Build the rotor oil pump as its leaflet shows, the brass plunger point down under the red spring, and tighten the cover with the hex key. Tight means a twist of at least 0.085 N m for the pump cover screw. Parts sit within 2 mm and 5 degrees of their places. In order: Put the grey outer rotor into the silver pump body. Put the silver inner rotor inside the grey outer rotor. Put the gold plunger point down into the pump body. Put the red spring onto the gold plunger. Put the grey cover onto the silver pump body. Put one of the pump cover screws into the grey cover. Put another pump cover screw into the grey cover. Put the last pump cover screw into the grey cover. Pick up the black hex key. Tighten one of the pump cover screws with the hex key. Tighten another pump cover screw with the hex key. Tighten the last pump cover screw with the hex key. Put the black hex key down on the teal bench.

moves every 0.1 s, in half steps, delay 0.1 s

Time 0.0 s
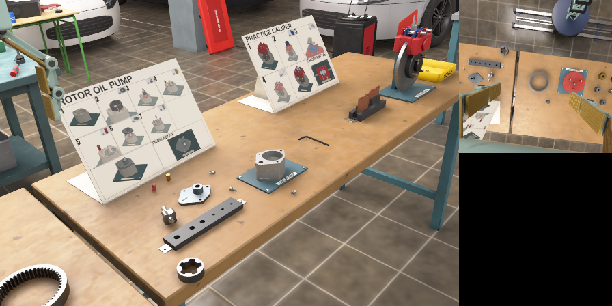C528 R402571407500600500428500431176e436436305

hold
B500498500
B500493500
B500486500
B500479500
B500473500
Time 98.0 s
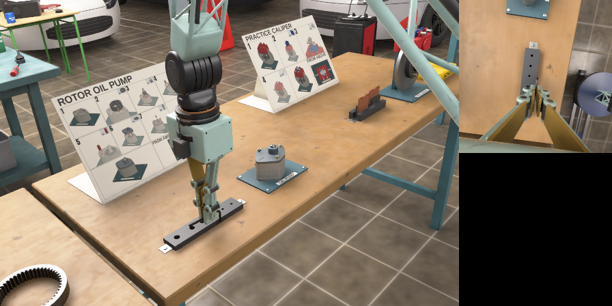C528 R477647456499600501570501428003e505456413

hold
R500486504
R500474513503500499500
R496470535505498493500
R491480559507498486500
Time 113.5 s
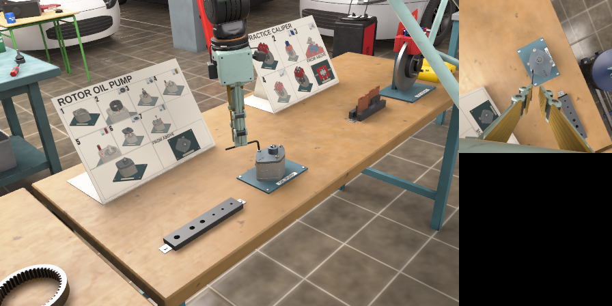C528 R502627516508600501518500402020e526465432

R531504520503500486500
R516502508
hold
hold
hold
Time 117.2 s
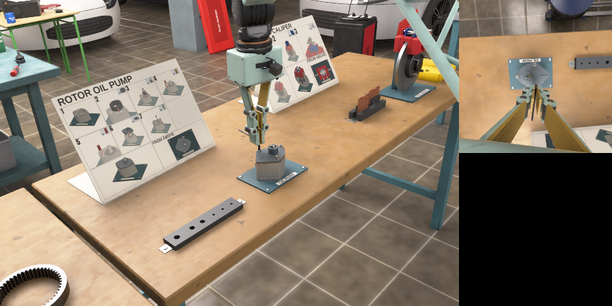C528 R510632521500600500411500454004e535468437

R500502500499520497500
R500502500498508499500
hold
hold
hold
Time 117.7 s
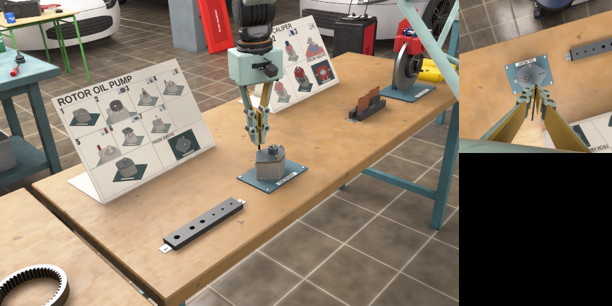C528 R510632521500600500407500464004e535468437

hold
hold
R498502499498488499500
R498498499500474500500
R501486498500474500500
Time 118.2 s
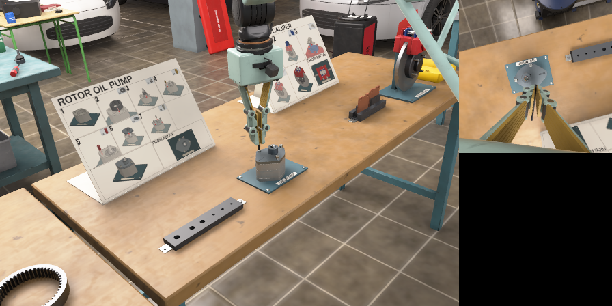C528 R510632521500600500412500453004e535468437

R505470493500482500500
R509456486500476500500
R514454480499462502500
R519464471497448501500
R523480468498440499500
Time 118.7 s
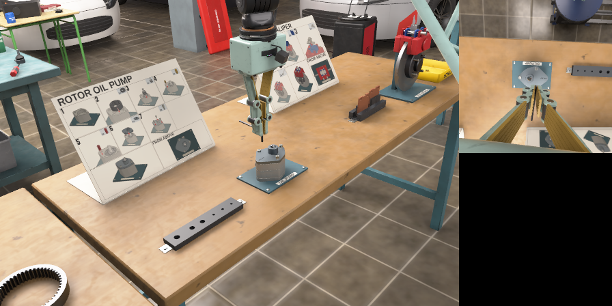C528 R513621515499600501434500425004e538459431

R523494466498438499500
R523502468500442500500
R517518476500456500500
R513532483498470499500
R507534492498484499500
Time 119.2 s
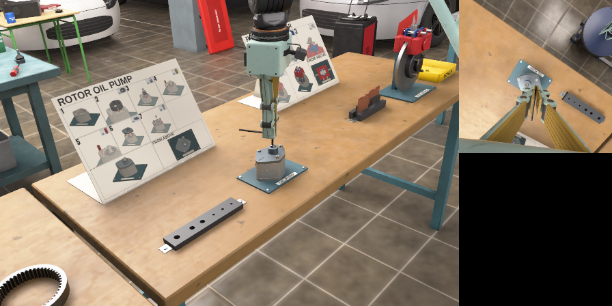C528 R518625509498600501470500405004e541456429

R503524497
hold
R500504500
hold
hold
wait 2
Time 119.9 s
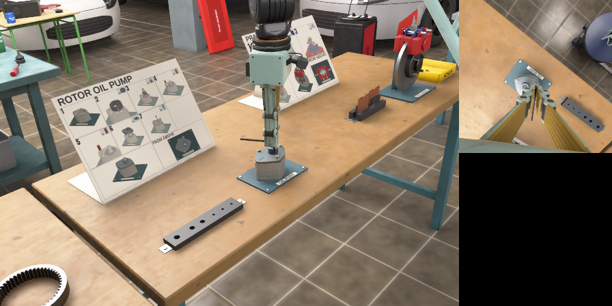C528 R518628508499600500472500404004e540457430

hold
R505504498500498500500
R510508497499496497500
R509508499
R506508500
R503508499
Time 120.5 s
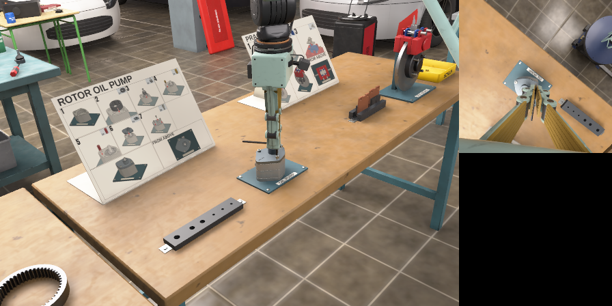C528 R520630508500600500473500404004e541458431

R501510498
R500508500
hold
hold
hold
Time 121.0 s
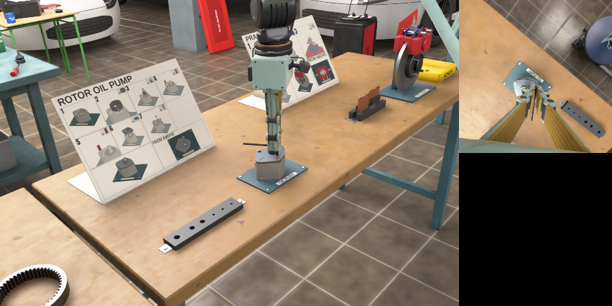C528 R520631508500600500473500404004e541459431

hold
hold
R500502500500500500510
R500502500500500500509
hold
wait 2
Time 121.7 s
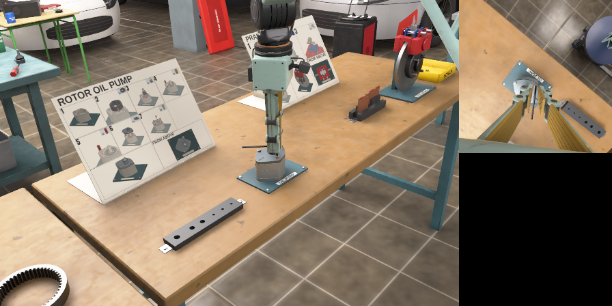C528 R520631508500600500473500404015e541459431

hold
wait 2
R498486499
R492472497
R470478489
R445496482500500500485
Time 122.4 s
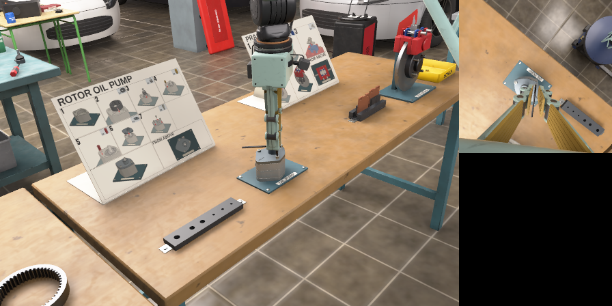C528 R517627507499600500473500404015e539457429

R427512478
R430518476
R452528485
R479532492
R496520499
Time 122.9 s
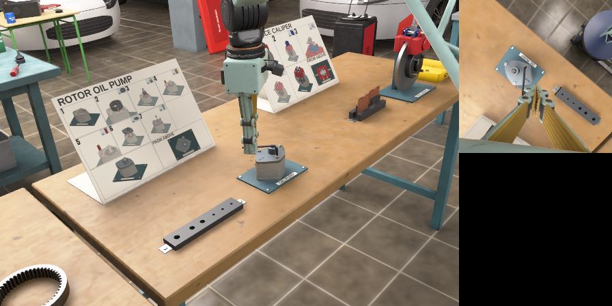C528 R503633502501600500473500404000e529460429

hold
hold
hold
R499500532500498500500
R503500567
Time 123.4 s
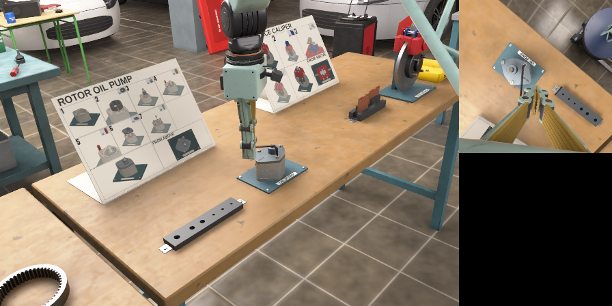C528 R503633503500600500474500404000e530461430

R532504599498496499500
R569502607500496500500
R611500579502496501500
R634500530504494501500
R633500470
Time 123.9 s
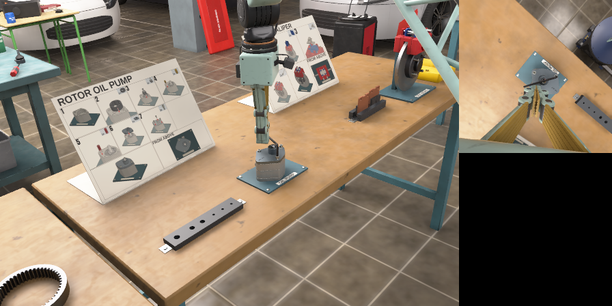C528 R521634525500600498477498403000e544470441

R611500419504496500500
R561498380503494499500
R510496363
R451498373498496495500
R402498400496494494500
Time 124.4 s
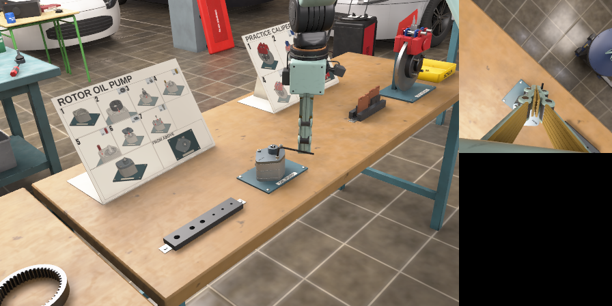C528 R538634499498600502481502402000e550452428

R370502452495494496500
R363500507494494498500
R381502567494494500500
R415502609
R473502631497496503500
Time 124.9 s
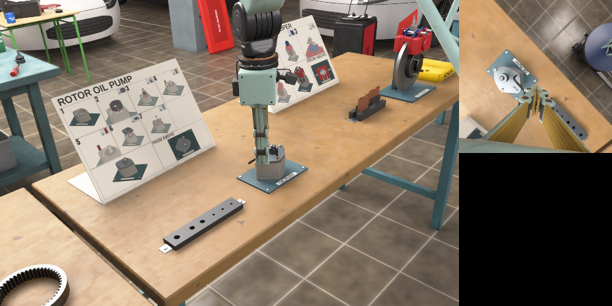C528 R506633499502600500486501401000e530460429

R526502633500494504500
R582502607502494505500
R620502568
R636500507507496505500
R630500454506494502500
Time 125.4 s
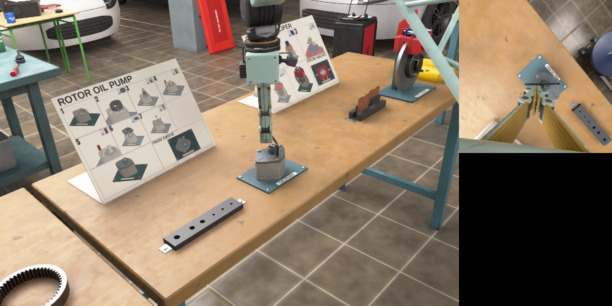C528 R523634526500600498491498400000e545469441

R594498402504494500500
R546498374
R486496365501496496500
R434498378497494497500
R389500421495494496500
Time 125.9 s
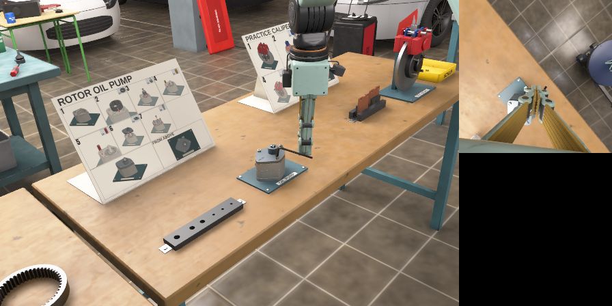C528 R536633497498600502495502400000e548452427

R365500472
R367500530494496498500
R389502581496494500500
R437502620495494502500
R487504638499494504500
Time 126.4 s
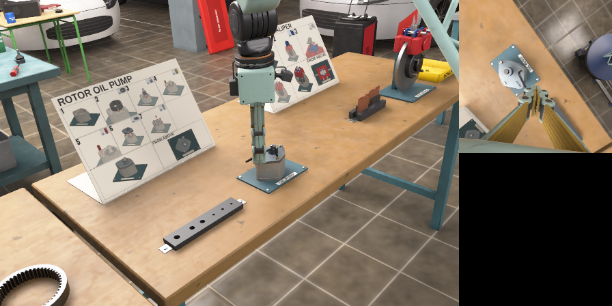C528 R505633501502600500500500400000e530462430

R549504627
R596502597502496505500
R628500547505494504500
R635500492506494502500
R615496431
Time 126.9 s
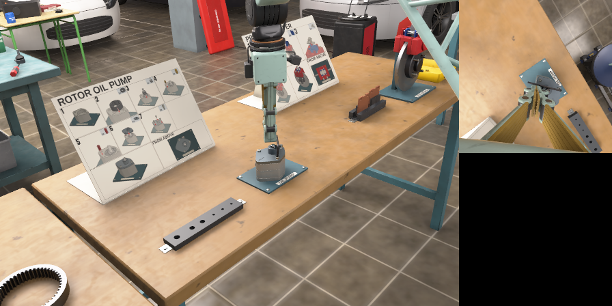C528 R526634525500600498505498400000e547469440

R581498389504496500500
R524498366503494499500
R471498366499496497500
R415500394496496494500
R377500434495494496500
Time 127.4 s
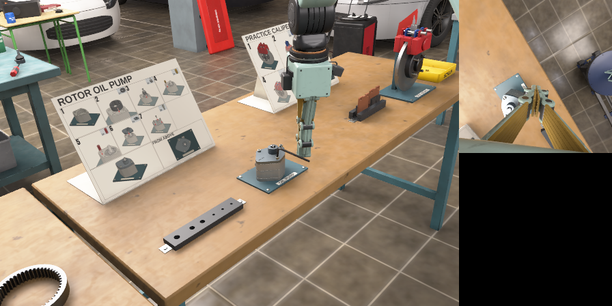C528 R531634493499600502509503400000e547451426

R362500492494494498500
R372500547494496498500
R406502600496494500500
R450502629497494503500
R512502635499496504500
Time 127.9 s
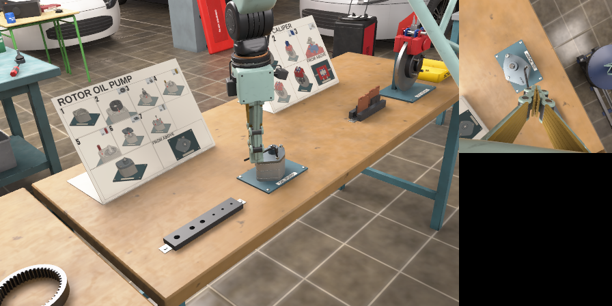C528 R505633508502600499514499401000e530463432

R563504619500496504500
R610502579504494506500
R634502530
R631500469506496502500
R609498419504496500500
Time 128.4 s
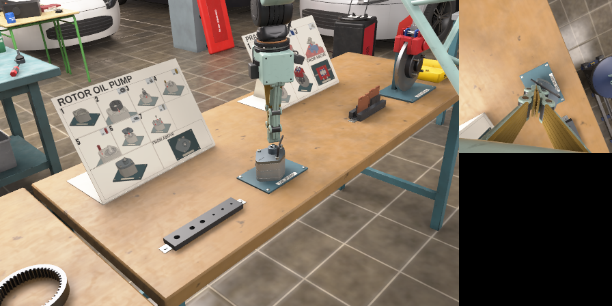C528 R532634522499600498519498402000e548467440

R559496379503496497500
R508496362501494496500
R446498374
R401500404497496497500
R369502456494494498500
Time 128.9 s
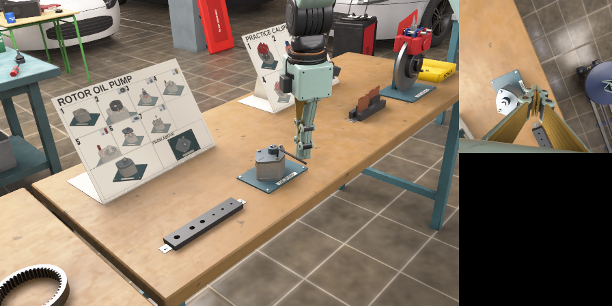C528 R529633491499600503523503403000e545451425

R362500505494494498500
R393502537
R430502547496496500500
R469500533
hold
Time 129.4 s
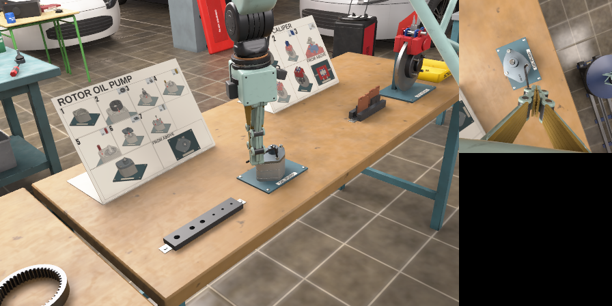C528 R505634498502600499527499404000e530458427

R499500502
hold
hold
hold
R501488498
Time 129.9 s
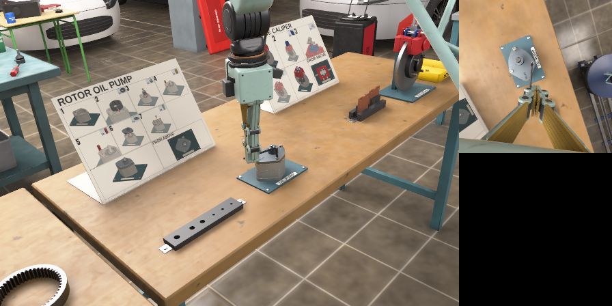C528 R505633498500600500527500404000e530458427

R503476499500500500520
R512468507501500496500
R525470518501500492500
R542482530503500486500
R552496538504500482500
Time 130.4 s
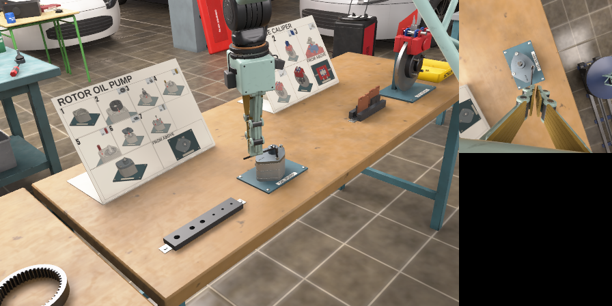C528 R509627500504600501527500404018e532455425

R543506533504500484500
R530504522503500486500
R516502510
R503502503
hold
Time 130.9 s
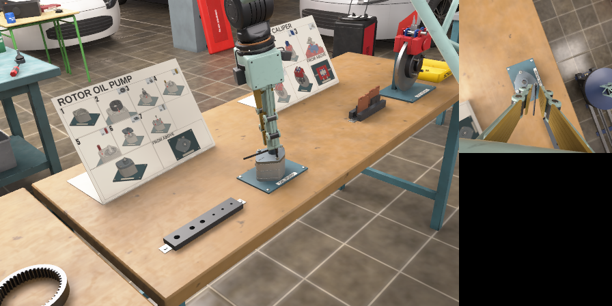C528 R518627506514599503527499404020e532457428

hold
hold
hold
hold
R503510499500494500500
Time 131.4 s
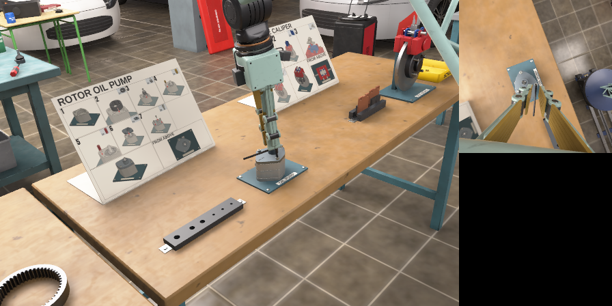C528 R518627506514599503527500404020e532457427

R504518500500488500500
R504522500502490501500
R503520499
R500512500
hold
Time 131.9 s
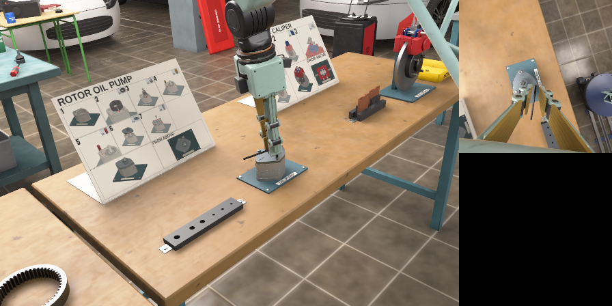C528 R518632506514599505533500405020e532459429

R500498500
R500498500500500500480
R500500500
hold
hold
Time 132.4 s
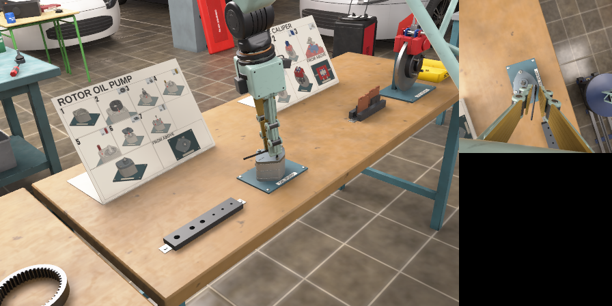C528 R518632506514599505533500405007e532459429

hold
hold
hold
hold
R501500503498514506500
R505500504496530511500
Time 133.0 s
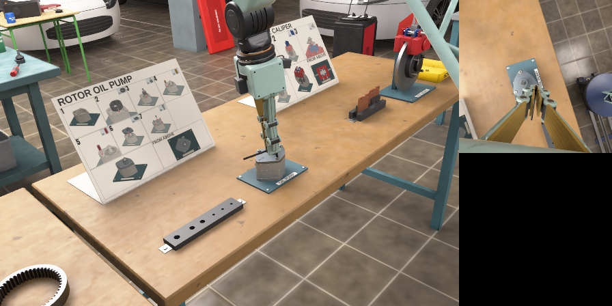C528 R519632506513599504528500404004e533459429

R506500507496544516500
R506500507501556515500
R506502507503562510500
R505502504502564505500
R502502505502564501500
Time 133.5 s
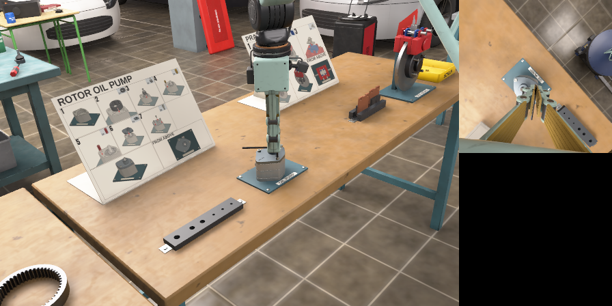C528 R520632508500600500470500405004e540459432

R502502505500562500500
R503502503500562500500
R503502503500564500500
R503502503500564500500
R503502503499560497500
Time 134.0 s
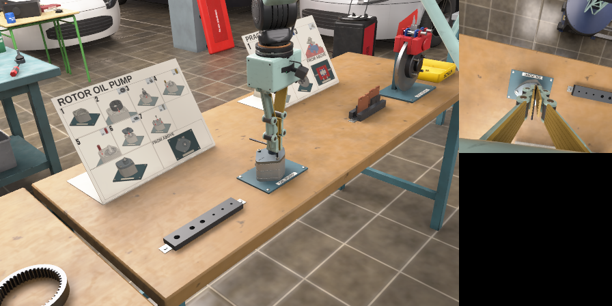C528 R521632509499600500425500434004e541460432

R504502501499550497500
R502502501500536500500
R502502501500520500500
hold
R500502500498504499500
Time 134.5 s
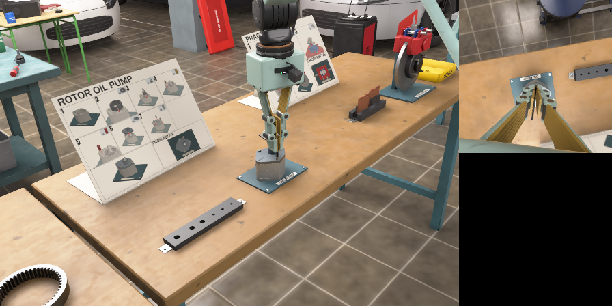C528 R521632509500600501410500456004e541460432

hold
hold
hold
hold
hold
R500502500498486499500
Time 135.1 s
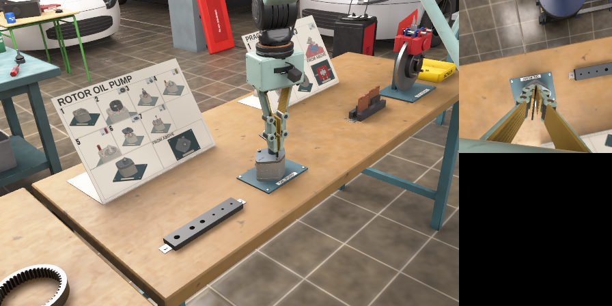C528 R521632509500600501410500457004e541460432

R498498499498472499500
R500488500500480500500
R500472504502496501500
R504452518502512501500
R508444535500524500500
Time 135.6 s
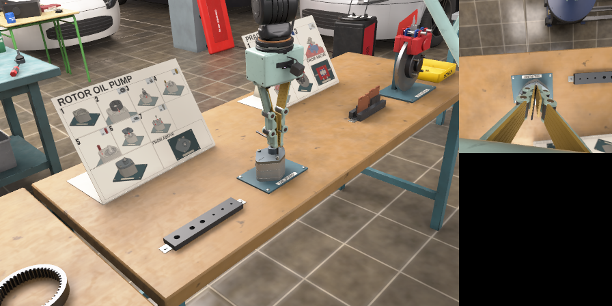C528 R521626511500600501414500449004e542457430

R514462554500534500500
R518490568500542500500
R516522561502538501500
R511538545504528501500
R506536524506516500500
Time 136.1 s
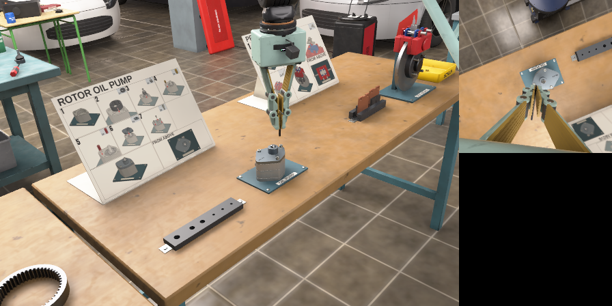C528 R525625526499600500402499480004e545465437

R501524509504506500500
R500512500
R500504500
hold
hold
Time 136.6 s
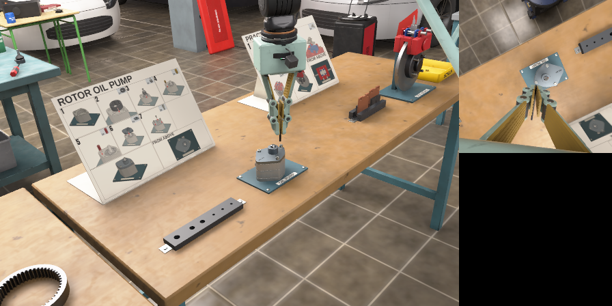C528 R525628527500600502402500482004e545466438

hold
hold
hold
R502506494500504500500
R502508490500506500500
R502508490500506500500
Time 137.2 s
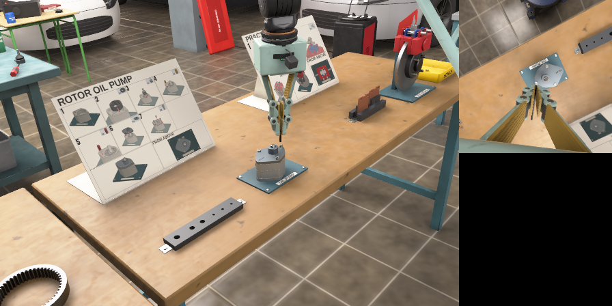C528 R526629526500600502401500484004e545466438

R502506494
R501510498498502499500
R500512500
R500508500
hold
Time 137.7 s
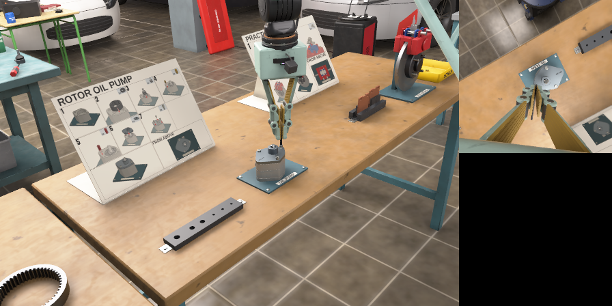C528 R526631525500600501401500487004e544467439

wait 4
R500502500500500500510
R500502500500500500509
hold
hold
hold
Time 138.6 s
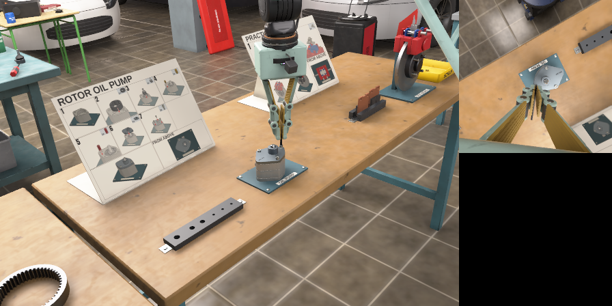C528 R526631525500600501401500487004e544467439

hold
hold
hold
hold
hold
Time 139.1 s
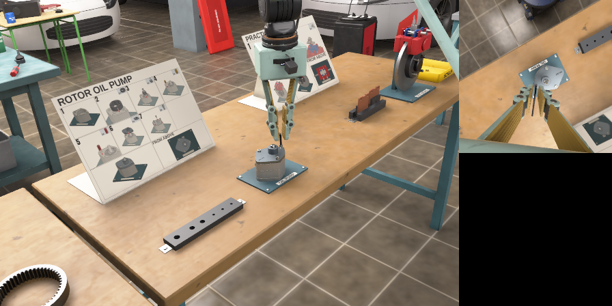C528 R526631525500600501401500487015e544467439

R499486502
R495472507
R478478524
R461498543498500499485
R450516554
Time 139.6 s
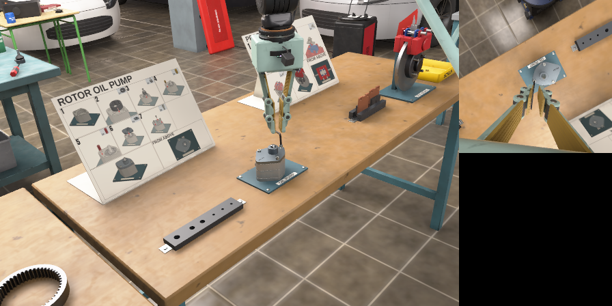C528 R521627530500600501401500487015e542469440

R452520555
R467528539
R485534518
R497522503503500503500
hold
